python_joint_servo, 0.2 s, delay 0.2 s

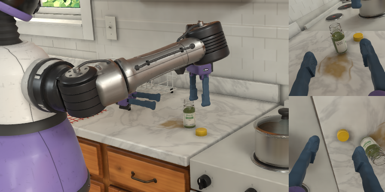R joints 104 28 -107 74 -75 84 -113, 590 -199 136, 0 0 -100, 42 91 0, 62. L joints 59 34 -77 91 -66 9 -50, 597 1 96, 48 -86 -17, -87 -49 0, 80. Torso joints 284. Camera -641 -1059 593, 72 64 -28, 65 -76 -6
right.servo_j([1.822, 0.495, -1.876, 1.284, -1.305, 1.461, -1.964])
right.gripper.move(0.062)
left.servo_j([1.035, 0.597, -1.338, 1.580, -1.153, 0.150, -0.870])
left.gripper.move(0.080)
torso.move(0.284)

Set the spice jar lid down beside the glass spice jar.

finish()
